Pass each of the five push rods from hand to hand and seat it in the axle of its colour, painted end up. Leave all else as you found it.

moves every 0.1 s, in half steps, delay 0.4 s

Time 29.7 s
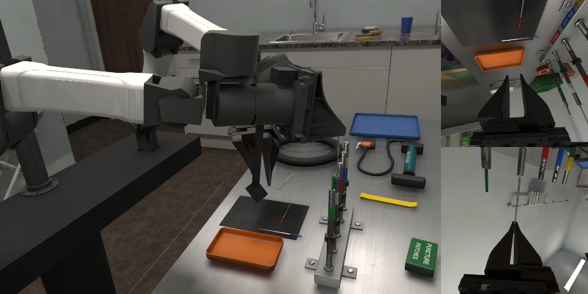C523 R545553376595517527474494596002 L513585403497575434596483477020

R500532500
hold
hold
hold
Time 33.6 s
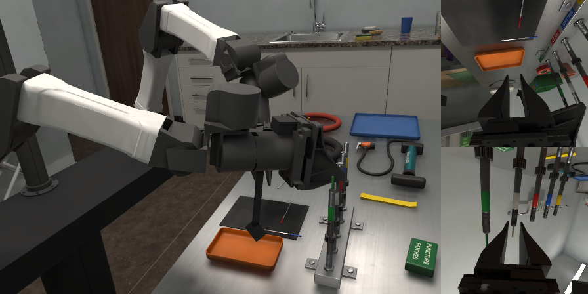C523 R544572377595519526475494597020 L513585403497575434596483477020

R488462495504500491500 L497522528507520509500
R473452499514506492500 L508536542509530516500
R462444511527512494503 L524550554508534521500
R458456528546520501500 L538554560505534524500
R460472541562526507500 L544556560500530523500
R465490553572528513500 L539556549
R470500556573526515503 L528552534496516514500
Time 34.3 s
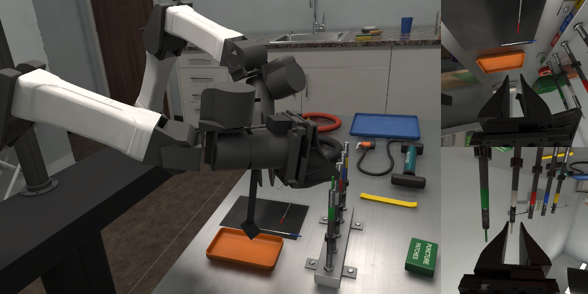C523 R540569377595518525476491597023 L517589406490577436594487470020

R476504548558520513500 L513544517496508509500
R479504537538514508500 L501532502498504507500
R488498522 L496518495
L496510493499500502500
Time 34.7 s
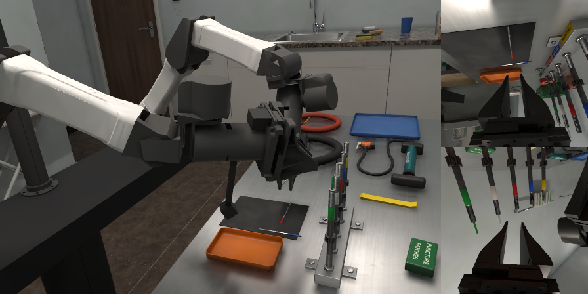C523 R534569384596518521487464593026 L527597414479576439592494461020

R501486502505504496500
R502484499
L500506494498500501500
L508522485495498497500
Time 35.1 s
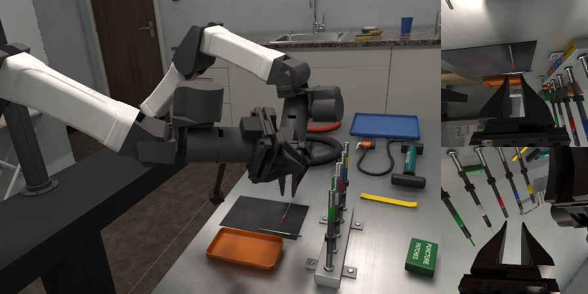C523 R531572389596521519494451587026 L527601415476575439592497460020

L512538476494498493500
L502550479497498497500
L492552486502500499500
L488544495503500503500
